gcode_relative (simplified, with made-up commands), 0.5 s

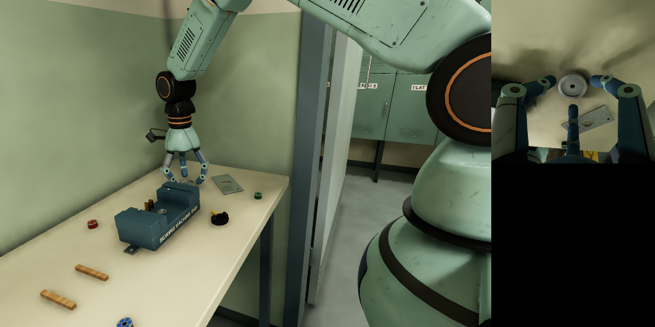R 560 -3 27, 0 -1 -100, -4 -100 1, 60, tips 0 -38 147, 33 19 147, -33 19 147. Base. Camera -12 432 356, 59 -72 -38, -78 -63 -1

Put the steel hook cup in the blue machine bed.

G91 G1 X-0.5 Y-0.3 Z-4.4 A0.0 B0.0 C0.0 S51.3
M100 (thumb) 0.0 4.6 -0.2
M100 (index) -3.6 -3.4 -0.5
M100 (middle) 4.4 -3.2 -0.4
